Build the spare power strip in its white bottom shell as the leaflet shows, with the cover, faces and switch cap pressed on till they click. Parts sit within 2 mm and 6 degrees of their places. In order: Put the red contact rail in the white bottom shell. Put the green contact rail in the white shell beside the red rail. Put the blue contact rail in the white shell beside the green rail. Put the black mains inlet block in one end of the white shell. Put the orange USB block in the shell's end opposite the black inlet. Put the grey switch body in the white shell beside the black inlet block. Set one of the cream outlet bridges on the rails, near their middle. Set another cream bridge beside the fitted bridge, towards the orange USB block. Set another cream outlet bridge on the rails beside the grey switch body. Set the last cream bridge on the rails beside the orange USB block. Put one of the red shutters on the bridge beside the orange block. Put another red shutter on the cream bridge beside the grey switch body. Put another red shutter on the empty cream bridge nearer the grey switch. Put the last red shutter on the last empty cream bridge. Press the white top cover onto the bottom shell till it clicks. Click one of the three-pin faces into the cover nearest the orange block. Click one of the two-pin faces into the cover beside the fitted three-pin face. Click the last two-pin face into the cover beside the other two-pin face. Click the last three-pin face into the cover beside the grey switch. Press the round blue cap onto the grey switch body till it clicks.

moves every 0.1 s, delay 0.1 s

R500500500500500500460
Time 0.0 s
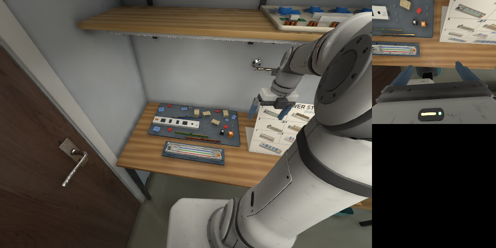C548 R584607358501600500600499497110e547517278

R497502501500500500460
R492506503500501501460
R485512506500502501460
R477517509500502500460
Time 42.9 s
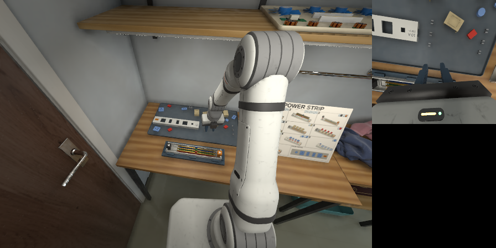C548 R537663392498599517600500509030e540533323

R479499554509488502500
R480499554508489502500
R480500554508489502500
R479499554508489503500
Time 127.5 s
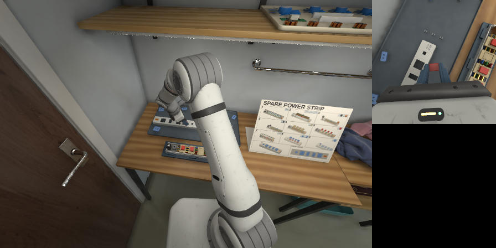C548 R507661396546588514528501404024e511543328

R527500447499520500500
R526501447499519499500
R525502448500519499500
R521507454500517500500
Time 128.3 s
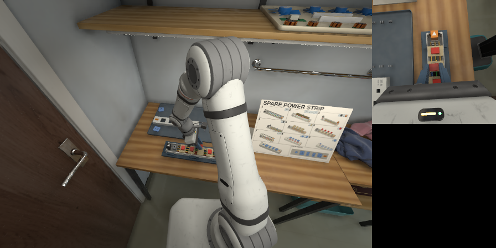C548 R524665362547588494486500401024e517535320

R500504499
hold
hold
R499502501503501503500
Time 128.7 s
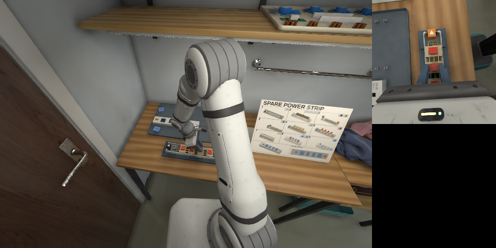C548 R524668361547588493484501401024e517536322

R499505501507501506500
R500506500509500506500
R501505499507500505500
R501504498504500503500
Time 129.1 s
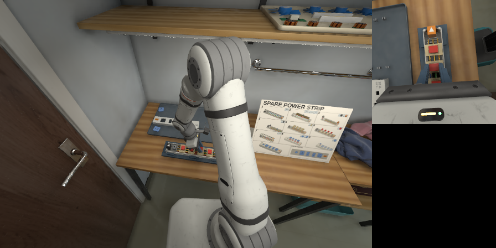C548 R524670361541591501484509402024e519534320

R502502497
R501501498497500498500
R500501499493500496500
R499503501491500494500
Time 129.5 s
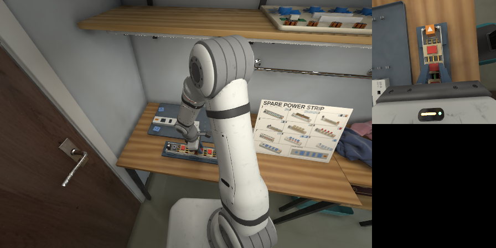C548 R525671360541591500483508402024e518535321

R499503501492500494500
R499502501495500496500
hold
hold
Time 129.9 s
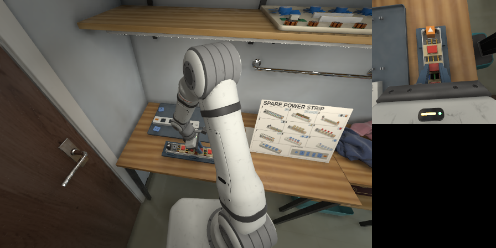C548 R524671361547588492483500401024e516538324

R500501500500500500510
R500501500500500500507
hold
hold
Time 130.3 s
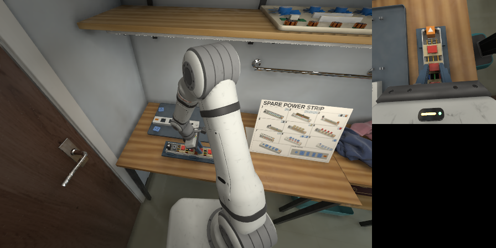C548 R524672361547588492484500401031e515538324

R501498501
R500492501
R498485502501500501500
R494480509501500503500
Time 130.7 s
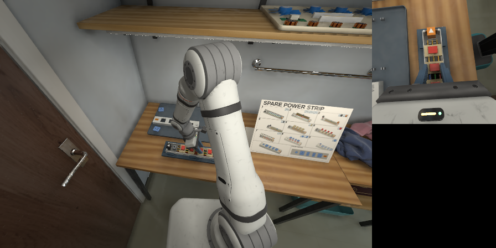C548 R524670361547588492484500401031e516538324

R489480518501500504537
R481486531501500507500
R474494541501500509500
R471499546502500511500
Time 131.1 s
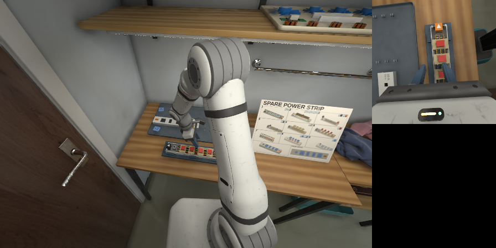C548 R518663370540591493484500401047e518535321

R470501548502500512500
R470501548502500512500
R470501548502500511500
R469501548503500511500
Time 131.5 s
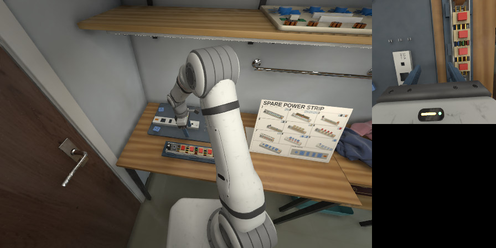C548 R504663392523597495483499401068e516543331

R469501547503500512500
R470502547502499512500
R471504546502499511500
R476511538502500509500
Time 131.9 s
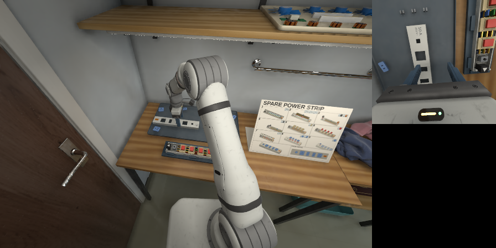C548 R493663409509600498484499401068e515550338

R482518528502500507500
R490519516501500505500
R496516507
R499509501
